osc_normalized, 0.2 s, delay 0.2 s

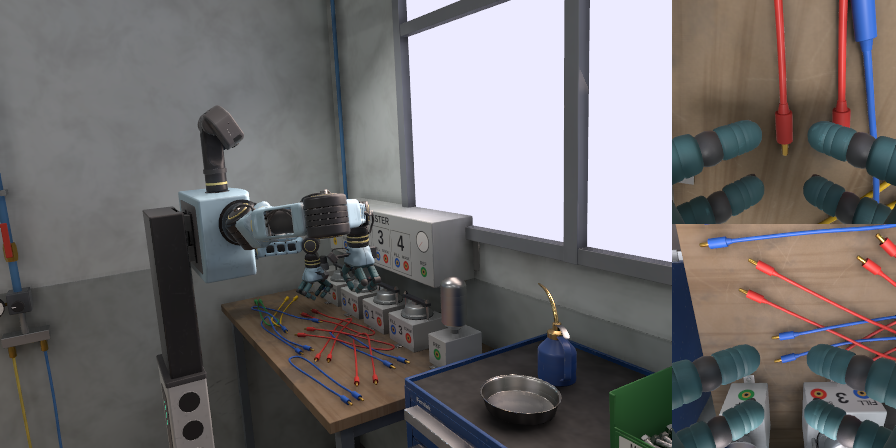R 358 -257 241, -1 0 -100, 0 100 0, 23, tips 19 -20 109, 19 20 109, -19 20 109, -19 -20 109. L 444 291 56, 0 0 -100, -98 -19 0, 23, tips 19 20 109, 19 -19 109, -19 -19 109, -19 19 109. Base. Camera -264 -1465 674, 42 89 -17, 90 -43 -7

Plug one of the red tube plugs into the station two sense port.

[0.000, 0.000, 0.000, 0.000, 0.000, 0.000, 0.58, 0.000, 0.000, 0.000, 0.000, 0.000, 0.000, 0.000, 0.000, 0.000, 0.000, 0.000, 0.000, 0.008, -0.040, -0.134, -0.009, -0.005, 0.028, 0.58, 0.000, 0.000, 0.000, 0.000, 0.000, 0.000, 0.000, 0.000, 0.000, 0.000, 0.000, 0.000, 0.000, 0.000, 0.000]
